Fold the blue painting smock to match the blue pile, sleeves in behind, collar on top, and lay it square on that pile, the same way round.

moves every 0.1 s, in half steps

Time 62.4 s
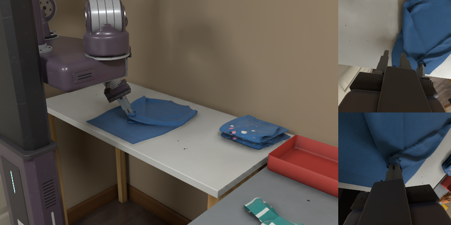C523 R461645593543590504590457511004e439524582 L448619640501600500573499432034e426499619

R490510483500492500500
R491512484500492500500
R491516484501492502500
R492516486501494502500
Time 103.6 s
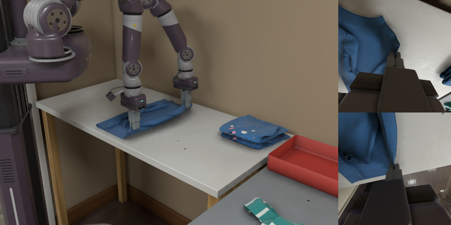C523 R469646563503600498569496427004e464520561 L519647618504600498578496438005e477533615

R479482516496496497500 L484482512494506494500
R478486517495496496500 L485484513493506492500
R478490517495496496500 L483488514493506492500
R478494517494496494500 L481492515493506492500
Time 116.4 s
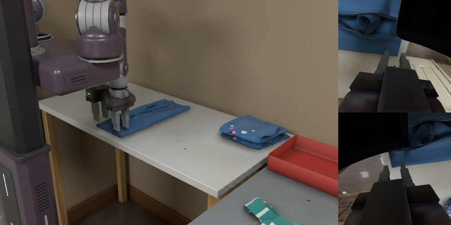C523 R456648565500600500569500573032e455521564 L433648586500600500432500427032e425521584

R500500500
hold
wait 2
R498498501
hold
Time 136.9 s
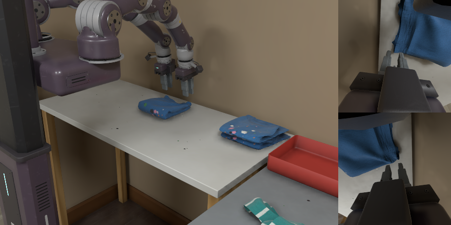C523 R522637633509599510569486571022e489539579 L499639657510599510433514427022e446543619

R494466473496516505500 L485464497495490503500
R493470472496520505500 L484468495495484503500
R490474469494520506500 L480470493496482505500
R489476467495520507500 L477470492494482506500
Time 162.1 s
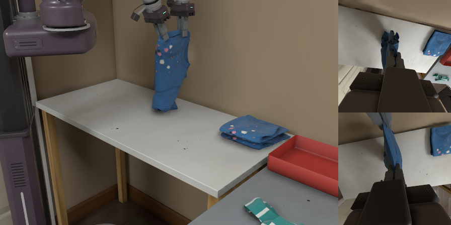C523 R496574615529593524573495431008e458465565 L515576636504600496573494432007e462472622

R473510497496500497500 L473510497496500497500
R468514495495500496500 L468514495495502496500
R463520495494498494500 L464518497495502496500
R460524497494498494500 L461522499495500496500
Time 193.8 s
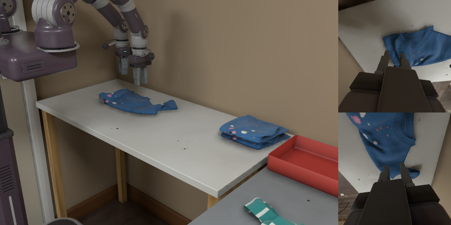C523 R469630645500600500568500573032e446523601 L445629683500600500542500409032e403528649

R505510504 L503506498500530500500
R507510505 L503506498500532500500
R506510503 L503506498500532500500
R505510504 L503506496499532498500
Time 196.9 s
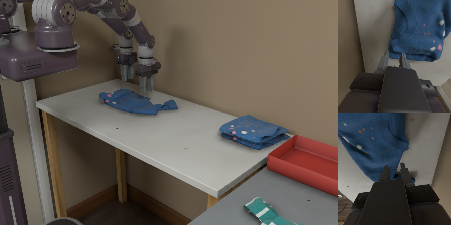C523 R476641651500600500568500573032e449540604 L450638683500600500431500427032e405539649

R499500498500502500500 L498500497502500499508
R500504500500504500500 L502504495
R502508499502504499500 L503508494
R503510498502504499500 L504512491
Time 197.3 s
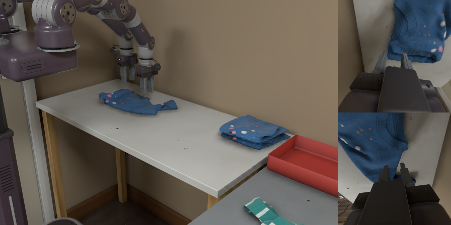C523 R476643651500600500570500572032e450541604 L451639683500600500431500427040e406540649

R503514496500506500500 L506514490
R503518496500508500500 L504518491
R503520498500508500500 L502522492
R503522498499508498500 L502524492
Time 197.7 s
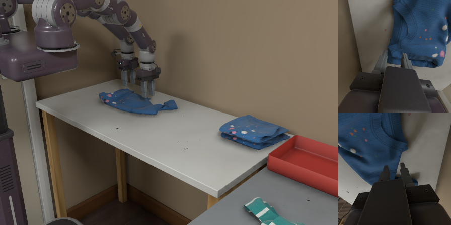C523 R477647651500600500574500567032e450545603 L452644681500600500431500427040e406545648

R501522497499508498500 L502524495
R499520498502508499500 L499524498
R499520498502508499500 L497522499
R499520498500508500500 L497522499
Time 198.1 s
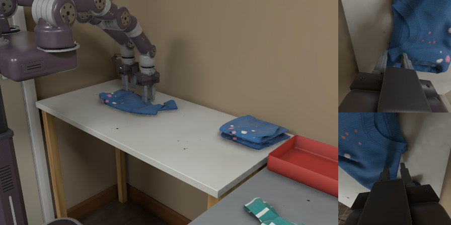C523 R477652651501600500577500563032e450551603 L452649681500600500431500427040e406551647

R497516499500506500500 L497520499
R499512498502506499500 L499516498
R499508498 L498510497
R498506497500502500500 L499506498
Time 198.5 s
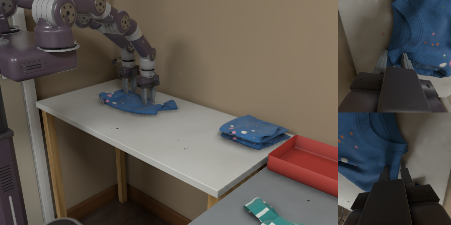C523 R477655651501600500580500560032e450554603 L452653681500600500431500427040e406556647

Le501506502
R499502498
hold
hold
hold
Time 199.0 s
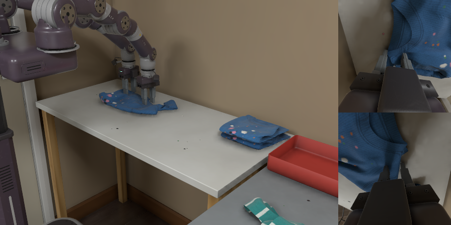C523 R477655651500600500580500560032e450555603 L452654681500600500431500427040e406556647

R495502496500500500494 L497498495500500500494
R494500494 L496498493
R494500494502500499494 L496498493500500500494
R494502494 L496498493
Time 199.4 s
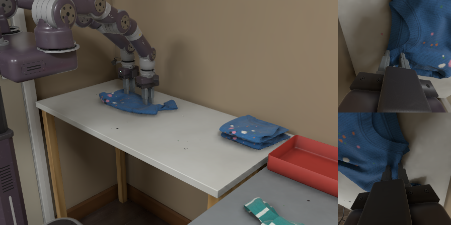C523 R477655650500600500580500559021e450554603 L452654680500600500431500427028e406555647

R494500494499500498494 L496498493500500500494
R492500493 L496498493
R493502495500500500494 L496498493500500500494
R493502495 L496498493
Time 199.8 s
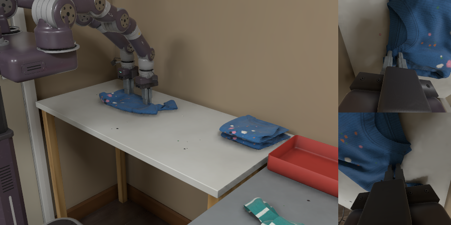C523 R476655650500600500580500559009e449553603 L452654679500600500431500427016e407554647

R494500494500500500497 L498498497502500499494
L499498498
R498502497500500500497 L498498497500500500497
hold
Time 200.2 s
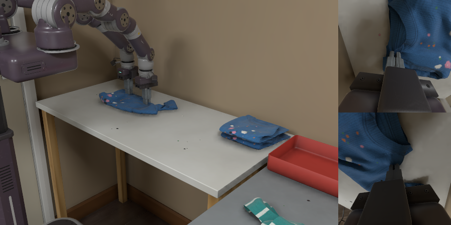C523 R475655650500600500580500559003e449552603 L452654678500600501431501427005e407553646

L497498499500500500497
hold
hold
R498502497499500498504
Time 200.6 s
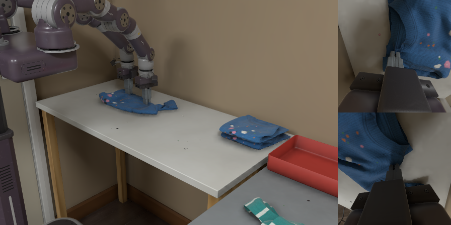C523 R475655650500600500581500559003e449552603 L451653679500600501431501427003e407553647

hold
L499500498500500500504
hold
hold
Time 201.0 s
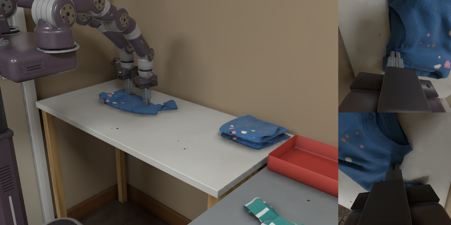C523 R475655650501600500581499559003e449552603 L452654678500600500431500427003e407553647

hold
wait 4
R498496497 L496494497
R495490496 L495488496
R495482496 L494482494
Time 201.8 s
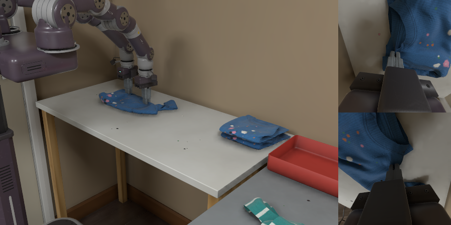C523 R475654649501600500581499559003e449551603 L451652678500600500432501427003e407551647

R495472496 L493476495
R493470495 L493474495
R493470495 L492472493
R495470496 L492474493
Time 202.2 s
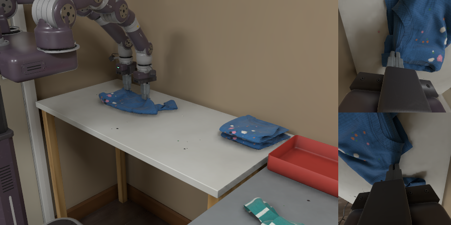C523 R474649649501600500581499559003e449544603 L450648677501600501432501427003e407544647

R495472496 L493476495
R495478496 L495480496
R496484497 L495486496
L495492496
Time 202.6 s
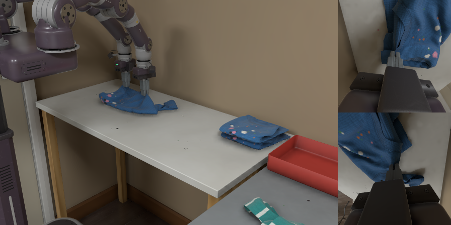C523 R473644648501600500581499559003e448539603 L449644677500600500432500427003e407539647

R498496497
hold
hold
L499498498
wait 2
R496494497 L496492497
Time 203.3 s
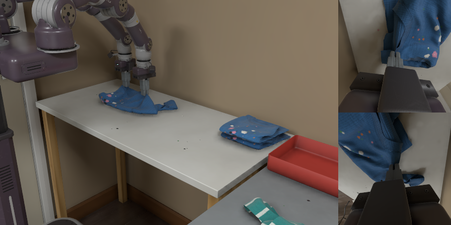C523 R473644648501600500581499559003e448539603 L449644677500600500432500427003e407539647

R495488496 L494486494
R494482494500498500500 L492480493
R491478491 L489478492
R488476491500498500500 L488476491
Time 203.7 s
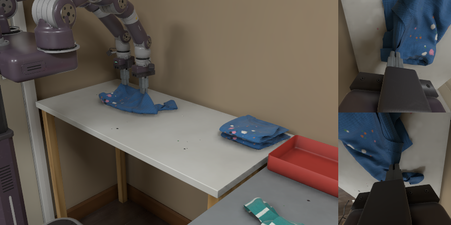C523 R472641647501600500580499560003e448535603 L448640676500600501432501427003e406534646

R488476491500496500500 L488472491
R488474491 L484470488
R486472487498498501500 L481468487
R483470486498496501500 L481468486
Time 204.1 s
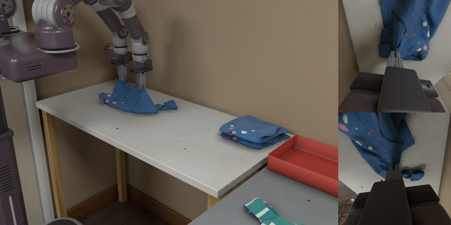C523 R470636646501600500579499562003e446528602 L445635674501600501432501427003e405526645

R481472486 L480468484
R480472484500496500500 L476468481
R479474482500496500500 L476468481
R476476481500496500500 L472472479
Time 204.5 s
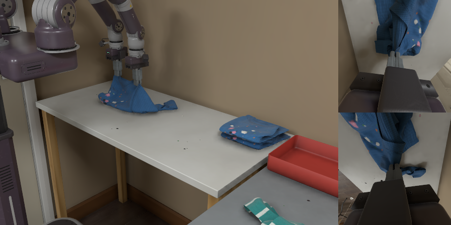C523 R466630643501600500577499564003e444521600 L440627670501600501432501427003e402517643

R475478480500496500500 L471474477
R471478477500494500500 L467474475
R467478475498494501500 L464474472
R464478472498494501500 L460474470
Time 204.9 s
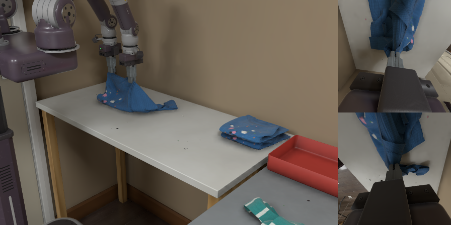C523 R459625638501600500574499567003e440514598 L433622665501600501432501427003e399508641

R463480470500494500500 L456476467
R461484467500494500500 L455480465
R461486467498494501500 L454482464
R461488467498494501500e489488492 L453486462e487468489
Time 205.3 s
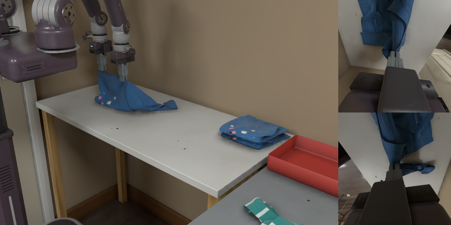C523 R452622632501600500571499570003e436507595 L425618659501600501432501427003e394500637

R461492467500494500500e479486482 L453490462
R461498467500494500500 L454498464
R460504465500494500500 L453504462
R460506465500494500500 L455508461
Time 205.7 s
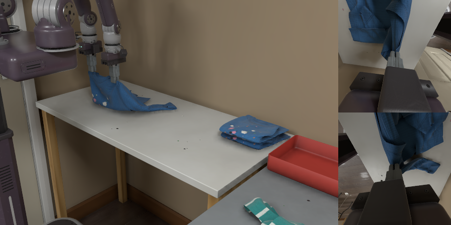C523 R442622625501600500568499573003e431504591 L414617650501600501432501427003e391495634

R460512465500494500500 L453514462
R461516467499494503500 L453518462
R461520467499494503500 L456522463
R464520468500494500500 L459524463
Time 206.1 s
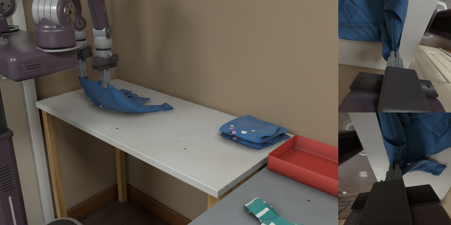C523 R435625618500600500565500576003e427504591 L405621643500600501432501427003e390496632

R465520467500494500500 L461524462
R468522467500494500500 L463524466e503518496
R469522469500494500500 L464524468
R470522471500496500500 L467526470
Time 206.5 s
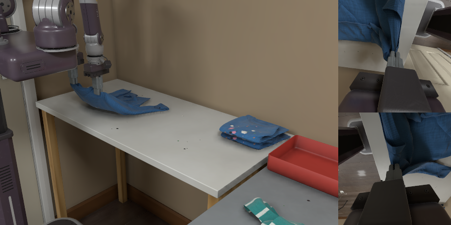C523 R427630612501600500561500579003e422506591 L397626636500600500432500427003e389500631

R471524473500496500500 L471528473
R475528475500496500500 L471532473
R477528476500496500500 L474532473
R477528476500496500500 L475532475
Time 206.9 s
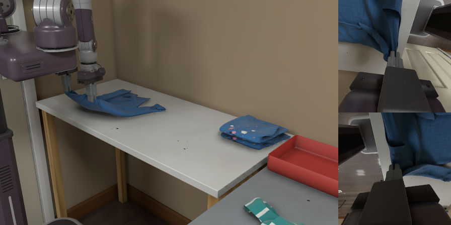C523 R421637606501600500559500581003e419511592 L390634629500600501431501427003e392507630

R478528478500496500500 L476534477
R482528480 L479532479
R485526481500496500500 L483530482e531540510
R486524483 L486528483e535538513
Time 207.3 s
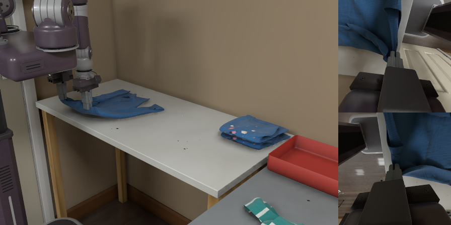C523 R417643602501600499556500583003e416517591 L385642625500600501432501427003e396516630

R488524486 L487526485
R490524487 L488524486
R490520487 L489522488
R491520489 L491520491
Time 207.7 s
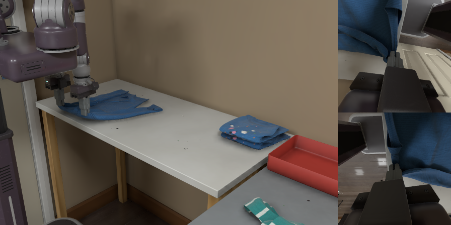C523 R415648600500600499556500583003e414522589 L383647623500600501432500427003e399523630

R492518491 L493518492
R493516492 L493516492
R495512496 L494512494
R497506495
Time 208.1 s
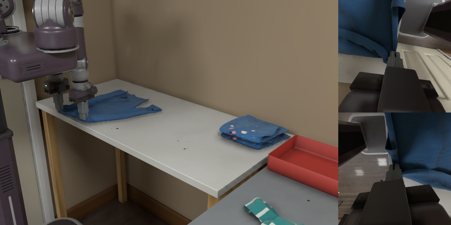C523 R413652598500600499556500583003e413526588 L382652621500600501432501427003e399527630

L499500498
hold
hold
R499498498500498500500
hold
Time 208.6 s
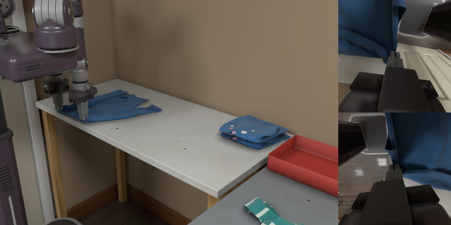C523 R413653598500600500556500583003e413526588 L382652621500600501432501427003e400528630

L500500500
hold
hold
hold
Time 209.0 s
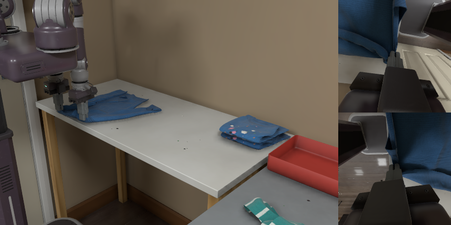C523 R413652598500600500555500583003e413526588 L382652621500600501432501427003e399528630

R499500498502500499518 L499498498500500500519
hold
hold
hold
R500498500
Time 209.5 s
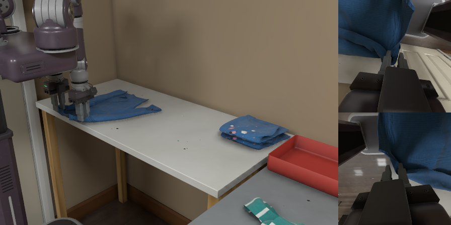C523 R413653598501600500555499583021e412526586 L382652621500600501432500427022e399528630

hold
R498498497498500501500 L498500497498500501500
R494498490497500502500 L494498494497500502500
R492498486497500502500 L491498491497500504500
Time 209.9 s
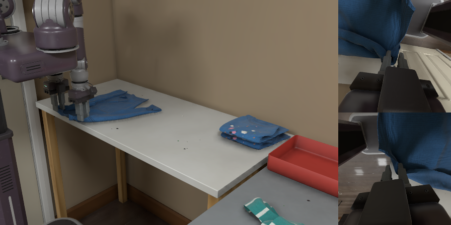C523 R413652597500600499555501583021e412526589 L381652621499600499432499427022e399528630

R488498484496500505500 L488498486496500505500
R487496480494500506500 L486496483492500507500
R485492477491500505500 L485494485491500508500
R487484477491500505500 L484488484491500508500
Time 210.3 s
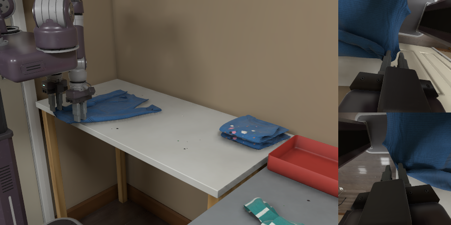C523 R410652594497600495555506583021e411525598 L379651618495600495432494427022e400527630

R491476480493502504500 L485480481493500508500
R499466487 L489472485494500506500
R508458493500502500500 L494464494
R514454497503504498500 L501460502502500499500
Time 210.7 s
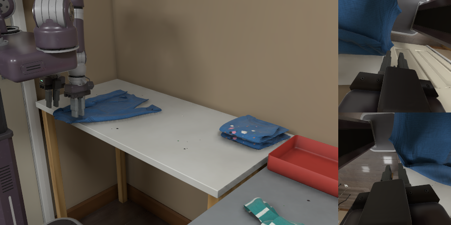C523 R410645591495600491556510582021e412518600 L376645616491599490432486428022e399522630

R520456498505504497500 L504456507505500497500
R522462499505506497500 L506458510504500495500
R526470501503510496500 L509462511504498495500
R530478504501510497500 L511468515505496497500
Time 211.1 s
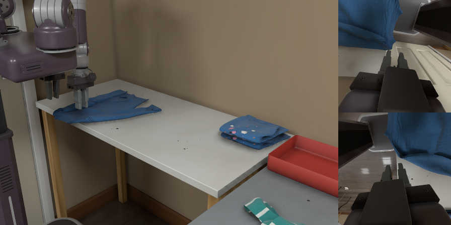C523 R415636591497600495560506580021e416509593 L378636618494600493432491427022e396512630

R531482506501512497500 L511474519505494497500
R533482506503512496500 L513478523505492497500
R536484507503510498500 L514480524503490498500
R537486509503510498500 L516482525503490498500
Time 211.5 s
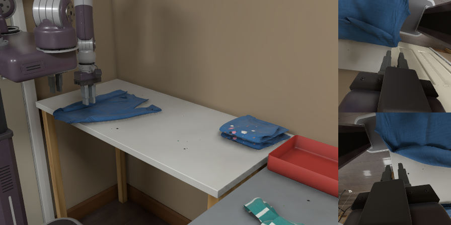C523 R422633592498600497567504574021e423506590 L381631623497600496437495423022e393505631

R538488511503510496500 L516484525503490498500
R538490511503508496500 L516486525504492495500
R535492510501508497500 L515490526504494495500
R532494512501508497500 L513494523503494498500
